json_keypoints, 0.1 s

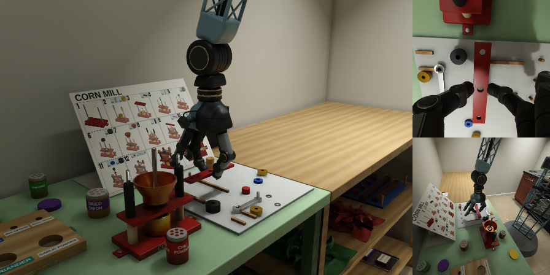R 653 -280 90, 0 0 -100, 93 -37 0, 20, tips 0 -24 175, 30 105 172, 0 19 178, -30 109 169. Camera 320 546 431, 37 -89 -28, -92 -38 -1
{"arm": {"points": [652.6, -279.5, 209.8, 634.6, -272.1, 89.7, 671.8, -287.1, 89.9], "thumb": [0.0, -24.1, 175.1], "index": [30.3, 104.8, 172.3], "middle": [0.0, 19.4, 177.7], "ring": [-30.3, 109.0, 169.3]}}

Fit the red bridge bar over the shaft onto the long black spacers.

{"arm": {"points": [658.5, -256.7, 265.6, 646.9, -251.7, 145.6, 670.3, -261.1, 145.6], "thumb": [0.0, -10.4, 170.5], "index": [30.3, 108.1, 170.4], "middle": [0.0, -1.2, 168.8], "ring": [-30.3, 103.6, 172.5]}}
